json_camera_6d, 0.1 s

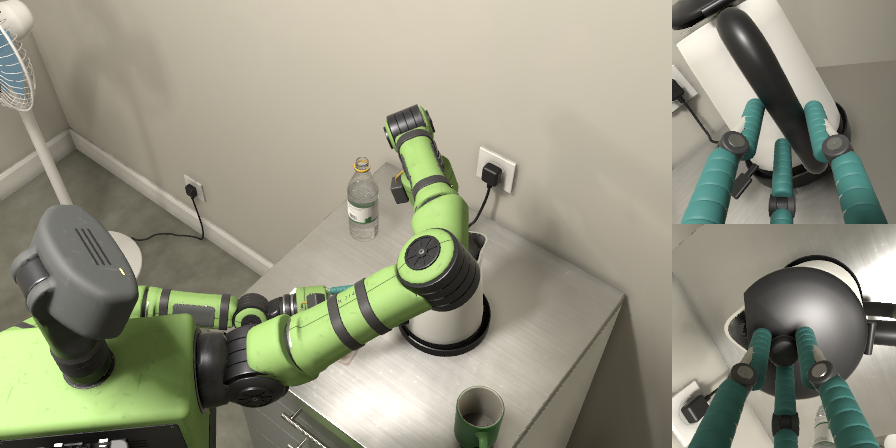R 195 16 1392, 36 71 61, -59 68 -44, 22. L 76 143 1469, 100 -9 2, 8 74 -66, 35. Camera 1340, -4 -65 -76
{"right": {"position": [0.195, 0.016, 1.392], "rotation": [0.726, 0.196, -0.659, -0.586, 0.678, -0.443], "gripper": 0.022}, "left": {"position": [0.076, 0.143, 1.469], "rotation": [-0.050, -0.660, -0.749, 0.082, 0.745, -0.662], "gripper": 0.035}}

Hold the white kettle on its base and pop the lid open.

{"right": {"position": [0.177, 0.011, 1.375], "rotation": [0.648, 0.171, -0.742, -0.547, 0.783, -0.297], "gripper": 0.000}, "left": {"position": [0.077, 0.143, 1.469], "rotation": [-0.046, -0.661, -0.749, 0.083, 0.745, -0.662], "gripper": 0.025}}
